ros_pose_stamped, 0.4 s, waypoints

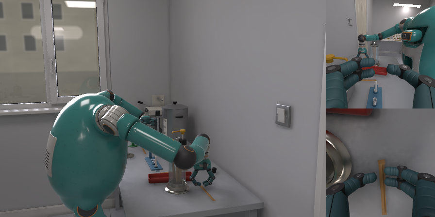R 460 -261 17, 0 1 -100, 96 -27 0, 13, tips 0 -16 129, 12 14 130, -12 14 130. L 415 251 255, -26 -96 0, -96 26 1, 21, tips 0 20 129, 12 -18 131, -12 -18 131. Base. Camera -356 -1368 614, 47 87 -15, 88 -48 -2
right_pose: {position: {x: 0.4603, y: -0.2612, z: 0.0166}, orientation: {x: -0.796, y: -0.605, z: -0.003, w: 0.003}}
right_gripper: {position: 0.0128}
right_thumb: {thumb_x: 0.0000, thumb_y: -0.0157, thumb_z: 0.1291}
right_index: {index_x: 0.0115, index_y: 0.0142, index_z: 0.1303}
right_middle: {middle_x: -0.0115, middle_y: 0.0141, middle_z: 0.1304}
left_pose: {position: {x: 0.4153, y: 0.2509, z: 0.2555}, orientation: {x: 0.432, y: -0.561, z: 0.427, w: 0.562}}
left_gripper: {position: 0.0207}
left_thumb: {thumb_x: 0.0000, thumb_y: 0.0196, thumb_z: 0.1292}
left_index: {index_x: 0.0115, index_y: -0.0182, index_z: 0.1306}
left_middle: {middle_x: -0.0115, middle_y: -0.0182, middle_z: 0.1308}
base: {forward: 0.0000, left: 0.0000, turn_left: 0.000}

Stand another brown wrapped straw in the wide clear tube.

right_pose: {position: {x: 0.4606, y: -0.2613, z: -0.0043}, orientation: {x: -0.793, y: -0.609, z: -0.004, w: 0.003}}
right_gripper: {position: 0.0126}
right_thumb: {thumb_x: 0.0000, thumb_y: -0.0158, thumb_z: 0.1290}
right_index: {index_x: 0.0115, index_y: 0.0145, index_z: 0.1303}
right_middle: {middle_x: -0.0115, middle_y: 0.0141, middle_z: 0.1300}
left_pose: {position: {x: 0.4153, y: 0.2509, z: 0.2553}, orientation: {x: 0.432, y: -0.561, z: 0.427, w: 0.563}}
left_gripper: {position: 0.0205}
left_thumb: {thumb_x: 0.0000, thumb_y: 0.0195, thumb_z: 0.1293}
left_index: {index_x: 0.0115, index_y: -0.0183, index_z: 0.1306}
left_middle: {middle_x: -0.0115, middle_y: -0.0181, middle_z: 0.1307}
base: {forward: -0.0001, left: 0.0001, turn_left: 0.000}
